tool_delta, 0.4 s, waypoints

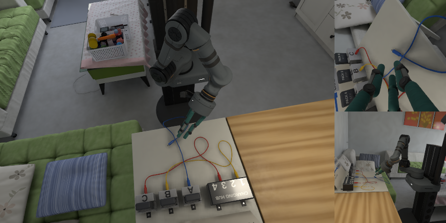R 0 748 311, -53 69 -49, -32 37 87, 25. Base. Camera 1582, -8 86 50, 100 9 0

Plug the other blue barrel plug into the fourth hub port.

R499508497496502503500 B500500500
